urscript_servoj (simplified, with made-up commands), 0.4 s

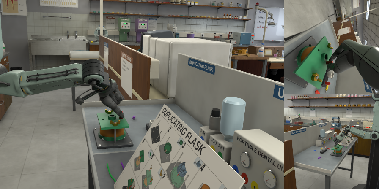R joints 72 -8 110 48 -81 -114, 353 -333 109, 35 -47 -81, 85 53 6, 0, tips 19 44 148, 21 71 150, 8 54 76, -13 51 67. Torso joints 821. Base. Camera -638 -717 465, 93 28 -25, 29 -96 3
servoj([1.2613, -0.1437, 1.9205, 0.8349, -1.4113, -1.9941])
rq_move(255)
set_thumb([0.019, 0.044, 0.148])
set_index([0.021, 0.071, 0.150])
set_middle([0.008, 0.054, 0.076])
set_ring([-0.013, 0.051, 0.067])
set_torso([0.821])
set_base([0.000, 0.000, 0.0000])

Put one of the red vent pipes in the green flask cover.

servoj([1.2604, -0.1387, 1.9175, 0.8300, -1.4172, -1.9884])
rq_move(250)
set_thumb([0.019, 0.042, 0.148])
set_index([0.021, 0.073, 0.150])
set_middle([0.008, 0.053, 0.076])
set_ring([-0.013, 0.051, 0.068])
set_base([0.000, 0.000, 0.0005])
